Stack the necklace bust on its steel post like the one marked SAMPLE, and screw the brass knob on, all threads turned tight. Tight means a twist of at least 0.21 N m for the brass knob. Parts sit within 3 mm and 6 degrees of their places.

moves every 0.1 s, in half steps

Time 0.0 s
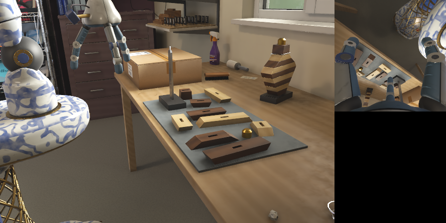C520 R462529426501600500448500585142t500418647i571541647m429541647e386445443

hold
B503497498
B510490492
B520479484
B530470477
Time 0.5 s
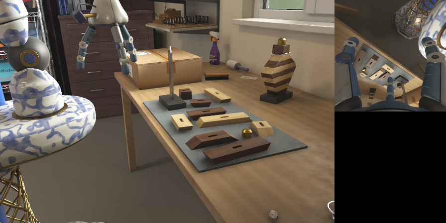C520 R469529421501600500450501587142t500418647i571541647m429541647e391445442

B537462472
B540458468
B542456467
B541457468
B537461471
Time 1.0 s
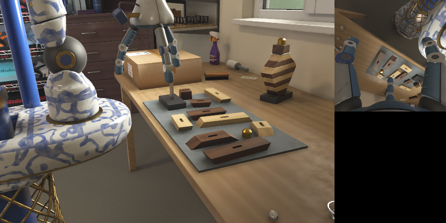C520 R496529402501600500461500592142t500418647i571541647m429541647e420445432

B531468475
B523477482
B513487490
hold
hold
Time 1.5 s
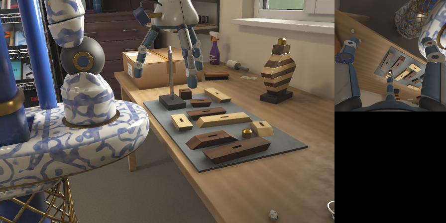C520 R505529394501600500465500594142t500418647i571541647m429541647e434445426

hold
hold
hold
hold
R504506518t500505500i496498500m504498500
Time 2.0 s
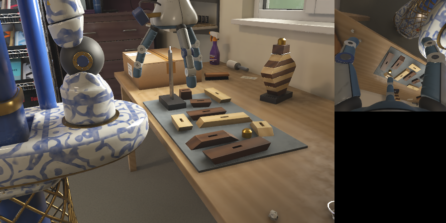C520 R505530394501600500465500594142t500418647i571541647m429541647e433445426

R510514537500498500500t500510500i491495500m509495500
R517524560500494500500t500512500i490494500m510494500
R523532581502490500500t500510500i491495500m509495500
R527540601502482502500t500507500i491495500m509495500
R529544612502476502500t500505500i491495500m509495500
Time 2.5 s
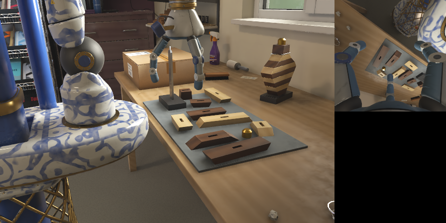C520 R511538415500600500456500590115t500434647i556533647m444533647e436444427

R533546618504472501500t500505500i491495500m509495500
R533546620506470501500t500506500i491495500m509495500
R533546618507468503500t500507500i491494500m509495500
R533546618505468503500t500508500i497498500m503498500
R533546620504468501500t500508500i496498500m504498500
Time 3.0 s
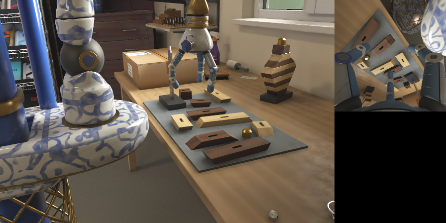C520 R519550447496600502432496574092t500443647i546526647m454526647e451444436

R535546619504468501500t500508500i497499500m503498500
R535546617504468501500t500502500i491495499m509495499
R535546619506468501500t500498500i499499500m501499500
R535546619507468503500t500502500
R535546619505468503500
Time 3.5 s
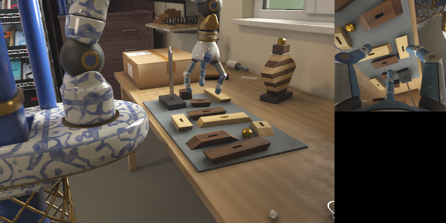C520 R528563479493600503414492550084t500448647i542524647m458524647e470450454

R535546619504468501500i501501500m499501500
R535546619504468501500
R535548619503468504500e554560575
R535548621503468504500
R535546621504468501500
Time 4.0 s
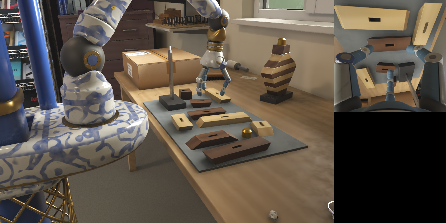C520 R536575511488599501403488523083t500450647i543525647m457525647e485465473

R535546617504472501500
R533544610502478502500
R529538598502486500500
R523528571
R514518546502498500500
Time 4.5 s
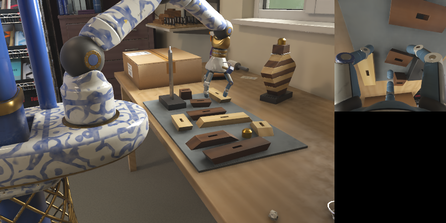C520 R543585536487599500401487509083t500450647i543525647m457525647e495486488

R509508523
hold
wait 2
R500500500
hold
hold
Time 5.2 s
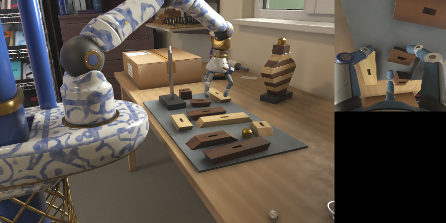C520 R543586537487599501401487509083t500450647i543525647m457525647e496489489

R499512504502498500500
R497528507
R499538504
R498538502e500520512
R500530500
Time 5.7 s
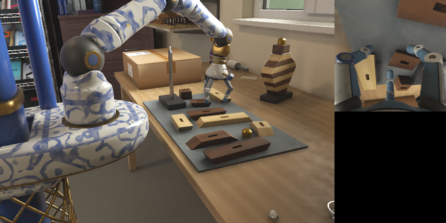C520 R543593539487599501401487508083t500450647i543525647m457525647e497492491

R500522498
hold
R500502500
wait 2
Rt500506500i495497500m505497500
Rt500511500i491494500m509494500
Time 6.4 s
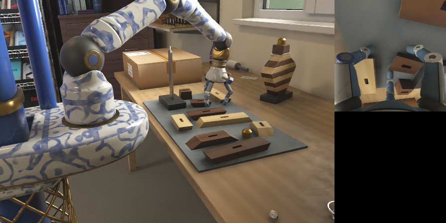C520 R543596538487599501401487508082t500451647i542525647m458525647e497494492

Rt500512500i490494500m510494500
Rt500512500i489494500m511494500
Rt500513500i489494500m511494500
Rt500503499i498499499m502499499
Rt500503498i494497497m506497497
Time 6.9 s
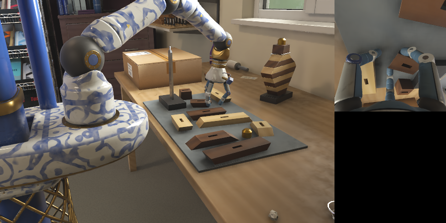C520 R543596538487599501401487508052t500469647i531517648m468517648e498494492

Rt500506497i486493495m514493495
Rt500514495i479489492m521489492
Ri479490492
hold
Rt500501499i480495493m520495493
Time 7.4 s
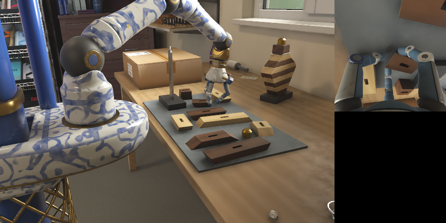C520 R543596538487599501401487508039t500481642i530510645m469510645e498494492

hold
hold
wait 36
R500492500
R500478500
R498458500500502500500
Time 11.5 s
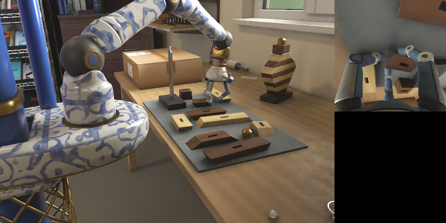C520 R543594538487599501401487508039t500480641i530510645m469510645e497493491

R496440501500508500500
R488424500498520500500
R476406503498534502500
R466394503501546504500
R460392502501552504500
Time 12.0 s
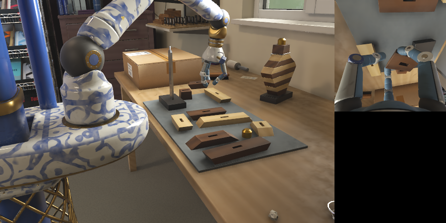C520 R538572539487599505406486531039t500480641i530509645m469509645e490479487

R456392503501552504500e443434479
R452394506501552504500
R450396506501554504500
R448398505501554504500
R438402505501552504500
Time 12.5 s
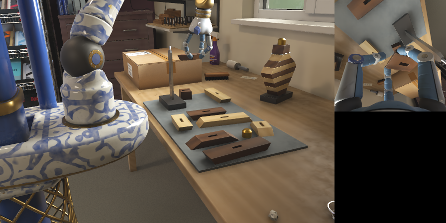C520 R525544540489598513433483572039t500480641i530509645m469509645e474462479

R428410507500552502500
R420428508502548502500
R416456507502538502500
R424480508500526502500
R446496505
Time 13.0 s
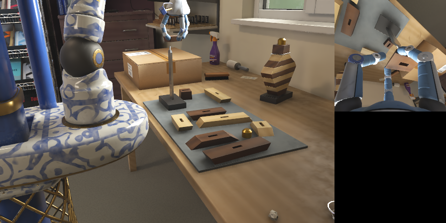C520 R505528542494598519465480592039t500480641i530509645m469509645e459451468

R468502505500504502500
hold
hold
hold
hold
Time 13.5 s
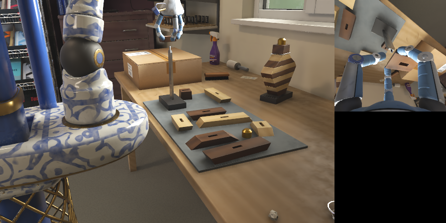C520 R501529543493598519467480592039t500480641i530509645m469509645e457451467

hold
R500500500
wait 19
R500500498
R502504489502502502500
R505506483504502501500
R507510476507502503500
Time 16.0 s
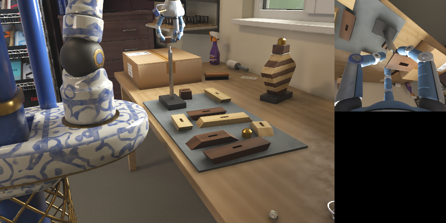C520 R501530540493597521468478592039t500480641i530509645m469509645e457450466

R506512472509504504500
R507508474
R505506483504502501500
R502504491
hold
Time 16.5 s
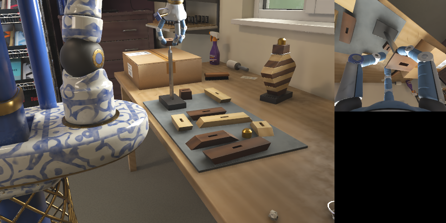C520 R503532536491596526470473592039t500480641i530509645m469509645e457448461

hold
hold
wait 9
R500506500
R500516500502500502500
R500520500
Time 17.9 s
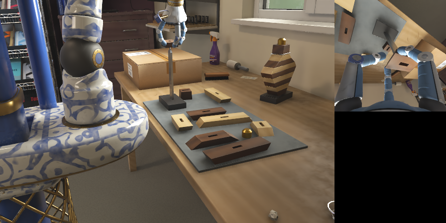C520 R503534536491596526471472591039t500480641i530509645m469509645e457449461

R500520498
R500518500
R500518500
R500518500
R500516498
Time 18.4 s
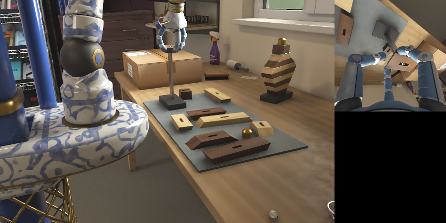C520 R503539536491596527471472591039t500480641i530509645m470509645e458449463

R500510498
R500504500
hold
hold
hold
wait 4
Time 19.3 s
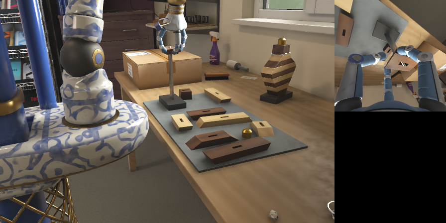C520 R503540536491596526471472591039t500480641i530509645m469509645e458449463

hold
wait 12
R500512500
R500526500
R500538500498500500500
R500546500e503510524
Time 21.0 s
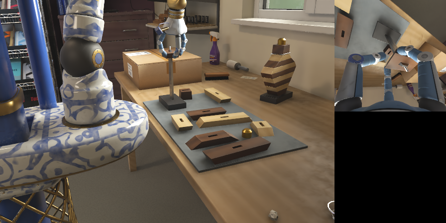C520 R503545536491596526470472591039t500480641i530509645m469509645e460450465

R498552500496500499500
R498554500495500497500
R500556500
R500558500
R500562500
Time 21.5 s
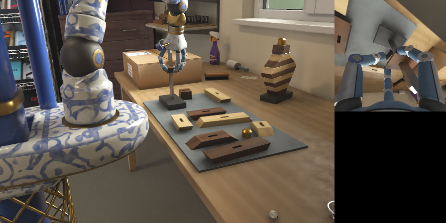C520 R503560536492597523470475592039t500480641i530509645m469509645e462454472

R498562500
R500562498
R500562498
R500562498
R498562498
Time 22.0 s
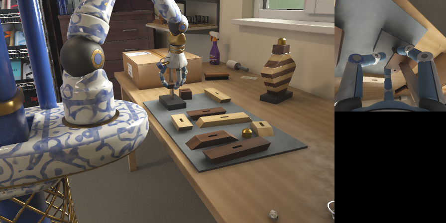C520 R503578536492597523470475592039t500480641i530509645m469509645e468460479

R498554500
R500546500
R500534498e508518519
R500522498498500500500e503512514
R498510500e503506505
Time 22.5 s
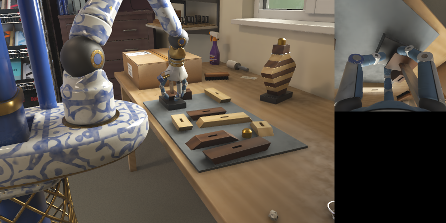C520 R503589536492597523470476592039t500480641i529509645m469508645e472465485

Re502502502
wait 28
Ri481496494m519496494
Rt500496502i486499496m515498496
Rt500486504i497505500m504505500
Rt500478505i507511502m494511502
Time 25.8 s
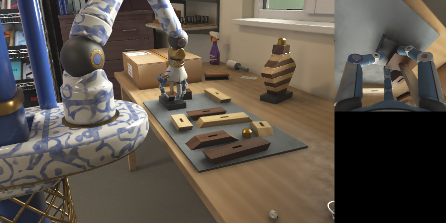C520 R502589536492597523470476592043t500476643i530509645m468508645e472465485

Rt500480504i509512502m492512502
R500500500i510511501m492513501
Rt500495500i505506500m496508500
Ri501502500m499503500
R500498500m501500500
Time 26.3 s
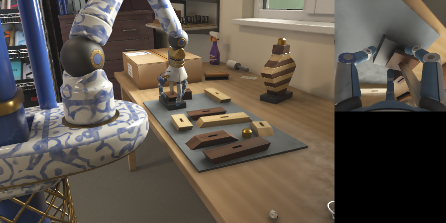C520 R502589536491597523470476592073t500456647i539523647m461523646e473465485

R501486496
R504472491
R506466468
R509468443
R513480414498502498500
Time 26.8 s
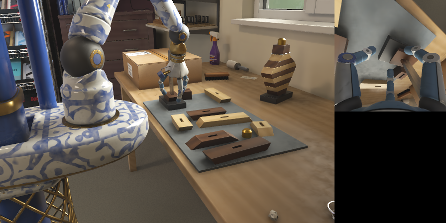C520 R504583529492597523470476592072t500456646i538522647m462522647e471460479

R515496395495502497500
R515506385493504497500e502480459
R514508383492504500500
R514510383492504500500
R516510382491504498500
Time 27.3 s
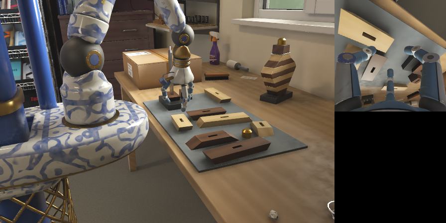C520 R508584499494598519473481594072t500456646i538522647m462522647e473455466

R514510391491504498500
R511508406494504499500
R510506431
R506504452
R501504475
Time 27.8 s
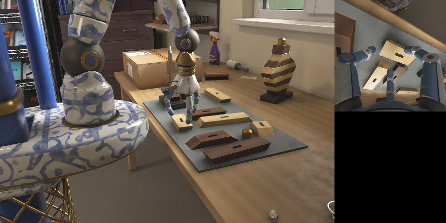C520 R512586477496599515475484596072t500456646i538522647m462522647e476453457

R500502492498500498500
hold
hold
hold
hold
hold
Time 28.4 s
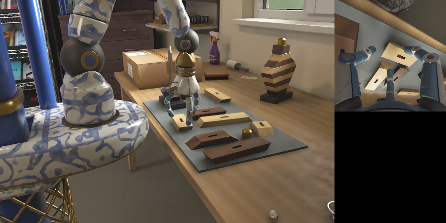C520 R512586476497599514475485596072t500456646i538522647m462522647e476453457

R501514504t500502500i498498500m502499500
R501528506t500505500i493496499m507496499
R503536505t500502500i497498500m503498500e532520518
R500536502t500499500i501501500m499500500
R498532500t500498500
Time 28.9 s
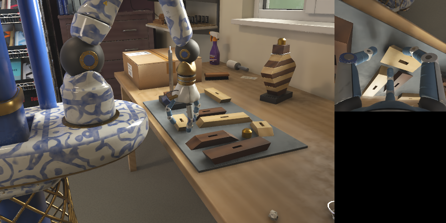C520 R512594477497599514475485596066t500458646i535520647m465520646e482457460

R500522498
R500510498
hold
hold
Rt500505500i495497500m505497500
Rt500511500i490494500m510495500
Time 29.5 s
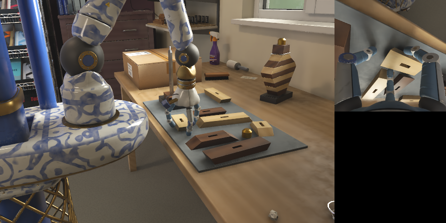C520 R512596477497599514475485596068t500458646i536521647m464521646e485459460

Rt500512500i490494500m510494500
Rt500511500i490494500m510494500
Rt500500499i496498498m504498498
Rt500503498i489495496m511495496
Rt500508496i481491492m519491492
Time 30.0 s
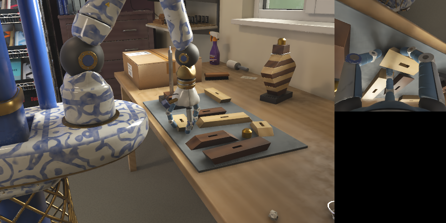C520 R512596477497599514475485596051t500469646i531515647m469515646e485459460

Rt500511496i480491492m520491492
Rt500507497
hold
R500492500
R500478502t500503499
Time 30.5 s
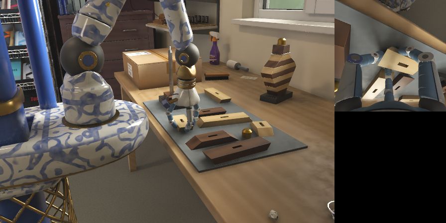C520 R512596477497599514475485596043t500476643i530511645m470511645e485458460

R498458502i480495493
R498438502m520496494
R493416504500500502500
R484398510502498502500
R477390515504498501500i480496494m520497494
